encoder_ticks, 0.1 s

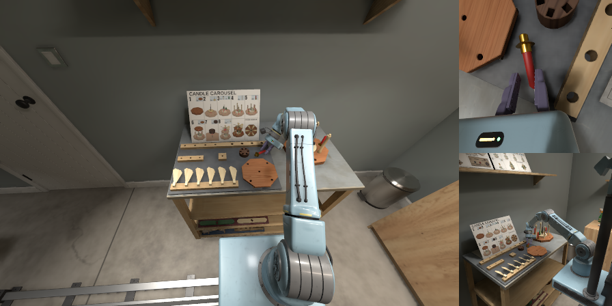R joints 10 62 -7 66 -1 107 -2, 626 -40 29, -37 58 -73, 85 52 -2, 25. Torso joints 494. Base. Camera 19 181 661, 68 -3 -73, -5 -100 0
2163,2759,1972,2800,2042,3261,2024,25,494,0,0,2048

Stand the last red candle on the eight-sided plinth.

2163,2760,1971,2804,2046,3254,2025,25,494,0,0,2048
